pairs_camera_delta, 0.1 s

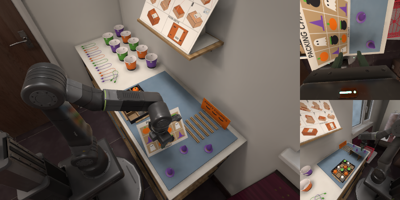R 46 197 780, 4 62 78, 54 64 -54, 45. Base. Camera 883, -4 -63 -78

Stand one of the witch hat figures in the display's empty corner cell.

position x=+22 y=+49 z=-15 rotation rx=-0.5 ry=+0.2 rz=-0.1 | base forward=+0 left=+0 turn_left=+0.0
